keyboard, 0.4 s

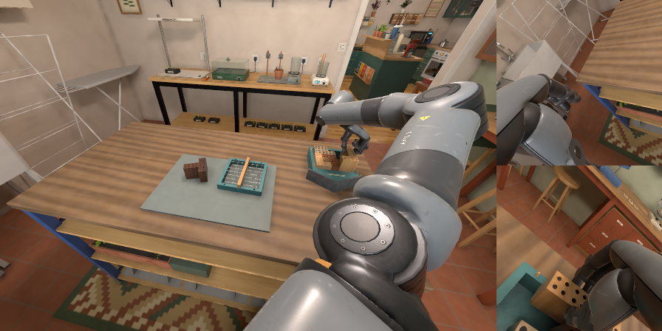R 437 426 619, -1 100 -4, 99 0 -16, 23, tips 17 28 123, 25 68 124, 6 68 124, -14 43 56. L -520 232 99, -1 100 0, 67 0 -74, 96, tips 17 13 122, 29 -106 123, 6 -107 125, -18 -107 121. Base. Head -42 40. Camera 540, 1 64 77, 100 -1 0

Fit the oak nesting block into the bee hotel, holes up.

R> d1 f31 s1 i1 x15 thumb -2 -11 5 index 0 6 2 middle 0 6 3
